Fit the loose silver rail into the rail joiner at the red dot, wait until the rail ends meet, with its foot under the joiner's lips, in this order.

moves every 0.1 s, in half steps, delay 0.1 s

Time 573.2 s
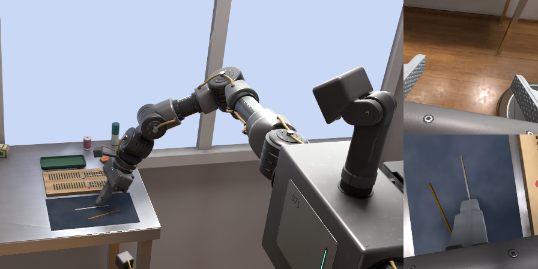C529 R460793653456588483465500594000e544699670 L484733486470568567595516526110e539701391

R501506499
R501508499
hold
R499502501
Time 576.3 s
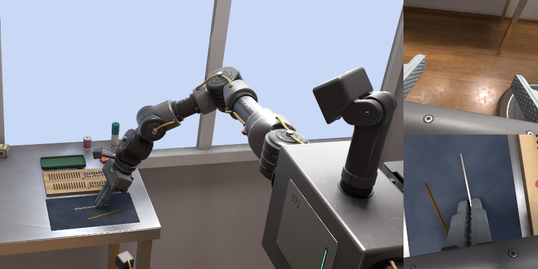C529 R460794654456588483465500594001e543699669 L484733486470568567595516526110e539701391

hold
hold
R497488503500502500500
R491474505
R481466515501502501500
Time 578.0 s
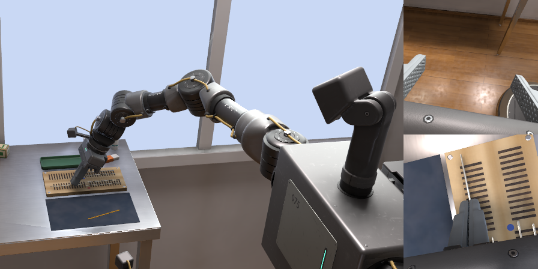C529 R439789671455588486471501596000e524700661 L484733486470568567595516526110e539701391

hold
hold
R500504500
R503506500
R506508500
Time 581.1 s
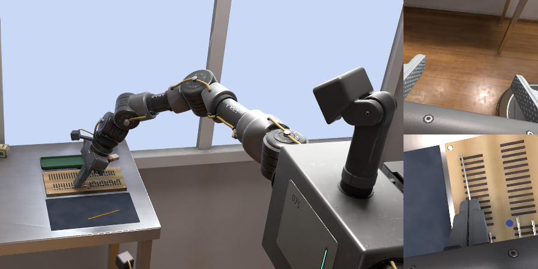C529 R441791672454588486466498594000e526700662 L484733486470568567595516526110e539701391

R503502503499506499500
R506502503496508498500
R507502505
R507502505499504499500
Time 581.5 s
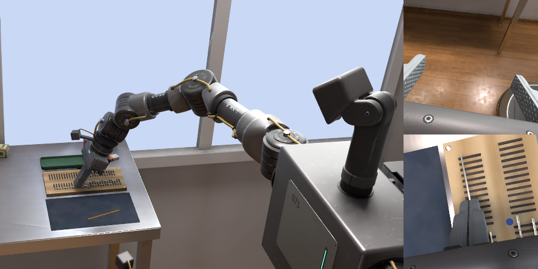C529 R441791672454588486470499595000e526700662 L484733486470568567595516526110e539701391

R507502502
R507502502
R507502502
hold
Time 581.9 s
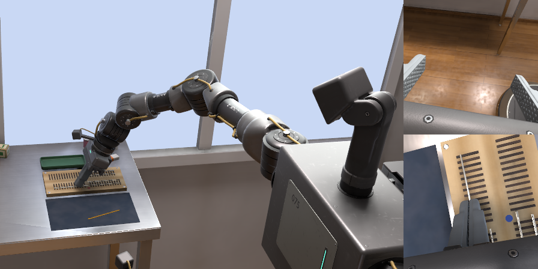C529 R442791672454588487471500596000e527700662 L484733486470568567595516526110e539701391

hold
hold
R503502500500500500518
hold
hold
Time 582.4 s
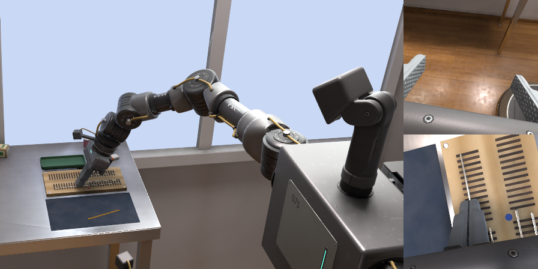C529 R442791672454588486471500596001e528700663 L484733486470568567595516526110e539701391

hold
hold
hold
R500492500
R503478500
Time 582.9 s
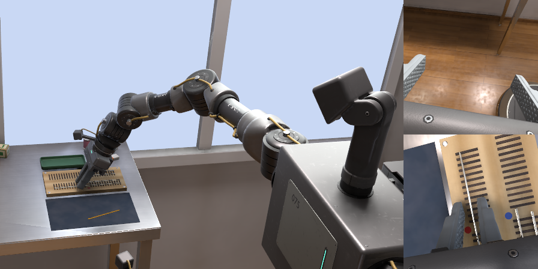C529 R443791673454588487471500596018e528700663 L484733486470568567595516526110e539701391

R508464503500500500515
R515452505
R524448505499500499531
R529450508
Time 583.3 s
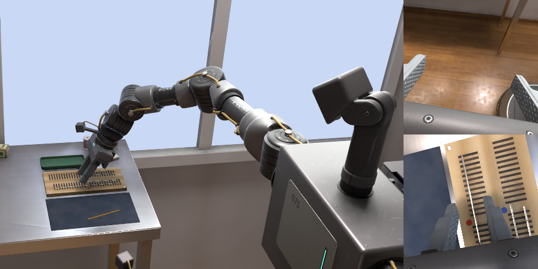C529 R445784673454588487471500596040e531698665 L484733486470568567595516526110e539701391

R531456510
R527464508
R518476505
R510488502
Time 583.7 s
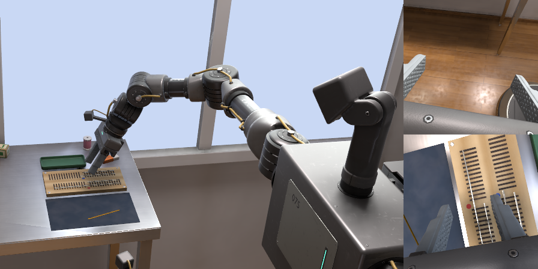C529 R450775675455588486471500596050e539697668 L484733486470568567595516526110e539701391

hold
hold
hold
hold
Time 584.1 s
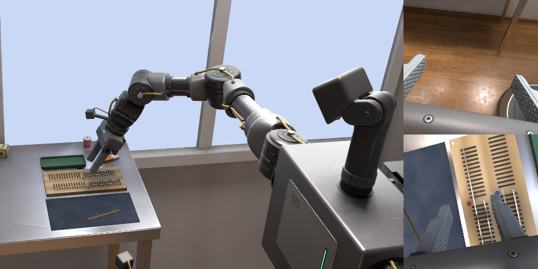C529 R451775675455588486471500596050e540697668 L484733486470568567595516526110e539701391

hold
hold
hold
hold
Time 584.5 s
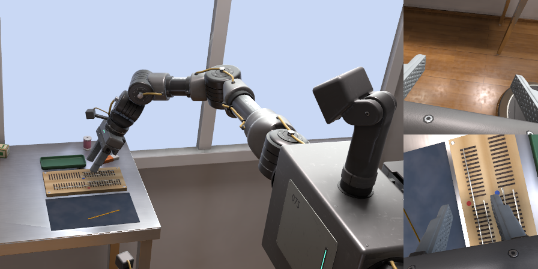C529 R451775675455588486471500596050e540697668 L484733486470568567595516526110e539701391

hold
hold
hold
hold
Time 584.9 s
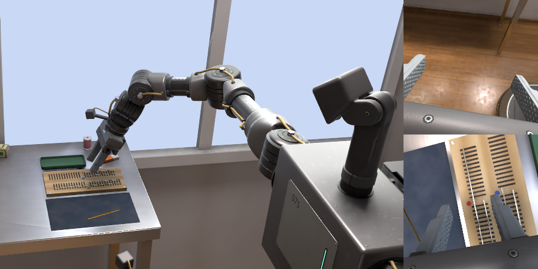C529 R451775675455588486471500596050e540697668 L484733486470568567595516526110e539701391

hold
hold
hold
hold
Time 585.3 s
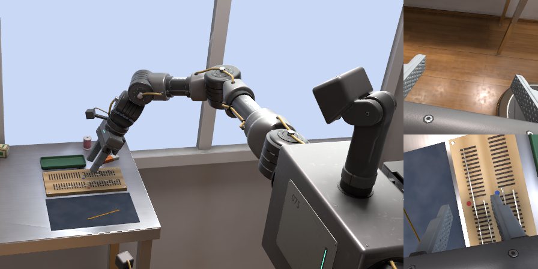C529 R451775675455588486471500596050e540697668 L484733486470568567595516526110e539701391

done
